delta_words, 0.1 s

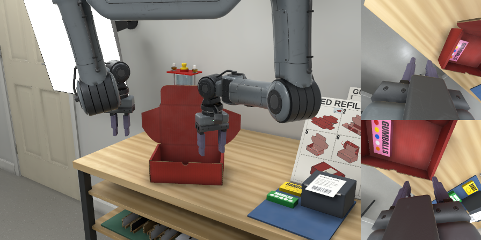R 90 462 1140, 0 100 1, 95 0 32, 58. L -211 426 1232, 0 100 0, 100 0 -9, 30. Base. Camera 588, -1 30 95, 100 2 0

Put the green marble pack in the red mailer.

R right 54 down 3 near 36 ccw 10 L right 0 tipaway 0 B500500500
